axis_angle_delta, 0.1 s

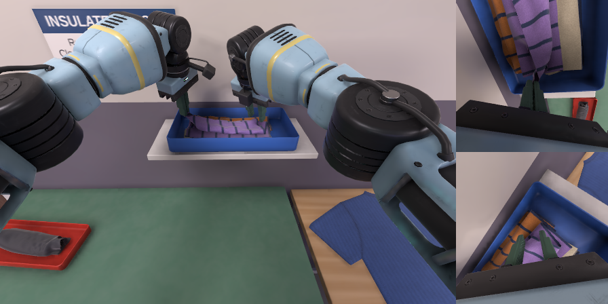R 671 -86 368, 34 -21 -92, -65 -76 -7, 31. L 659 127 388, 27 1 -96, -86 45 -23, 2. Base. Head 0 36. Camera 107 0 634, 81 0 -58, 0 -100 0

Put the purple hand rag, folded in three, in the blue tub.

right position: -0.1 0.1 -0.8; rotation: -0.55 0.46 0.70 0.2
left position: 0.0 0.0 0.0; gripper: 0.0
base: 0.0 0.0 0.0
